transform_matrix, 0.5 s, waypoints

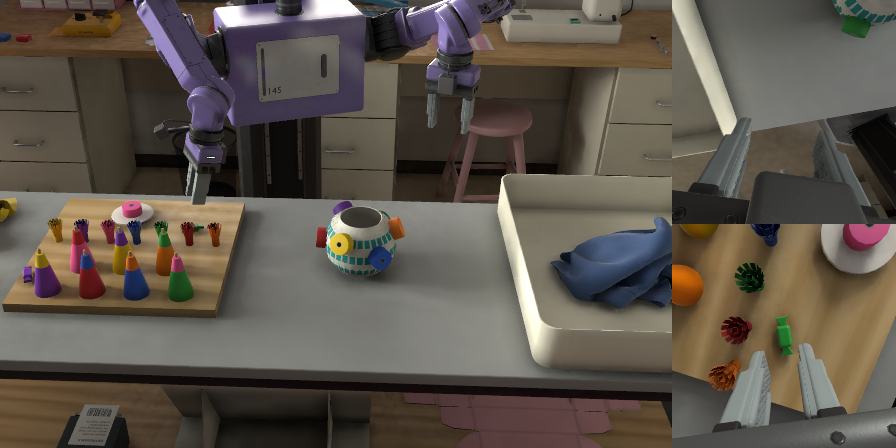R 403 -296 106, 3 -24 -97, -99 -15 0, 28. L 527 208 257, 0 0 -100, -66 -75 0, 58. Base. Camera 1866 -440 940, -81 25 -53, 29 96 0
right matrix: 0.144 -0.989 0.032 0.403 -0.960 -0.147 -0.238 -0.296 0.240 0.004 -0.971 0.106; gripper: 0.028
left matrix: 0.748 -0.663 0.000 0.527 -0.663 -0.748 -0.004 0.208 0.003 0.003 -1.000 0.257; gripper: 0.058
base: 0.000 0.000 0.000

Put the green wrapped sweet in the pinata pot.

right matrix: 0.136 -0.990 0.032 0.405 -0.963 -0.140 -0.231 -0.314 0.233 0.000 -0.973 0.037
left matrix: 0.748 -0.663 0.000 0.527 -0.663 -0.748 -0.004 0.208 0.002 0.003 -1.000 0.256
